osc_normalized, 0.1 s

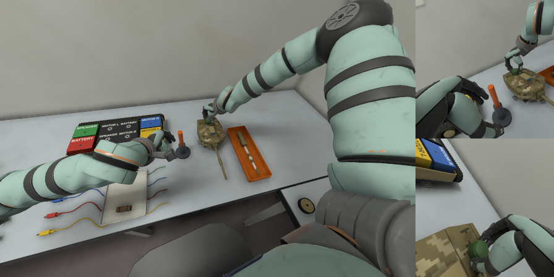R 579 -233 863, 0 1 -100, 98 19 1, 24, tips 11 18 104, 17 55 105, 3 55 105. L 418 -43 952, 2 -46 -89, -99 10 -8, 47, tips 13 -10 104, 17 -69 106, 3 -69 105. Base. Head -22 43. Camera 157 -33 1322, 55 -27 -79, -37 -93 6

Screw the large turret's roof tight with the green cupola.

[-0.002, -0.004, -0.002, -0.003, 0.002, -0.327, 0.78, 0.000, 0.000, 0.000, 0.000, 0.000, 0.000, 0.000, 0.000, 0.000, 0.000, 0.000, 0.000, 0.000, 0.000, 0.000, -0.16, 0.000, 0.000, 0.000, 0.000, 0.000, 0.000, 0.000, 0.000, 0.000, 0.000, 0.000, 0.000, 0.000, 0.000]
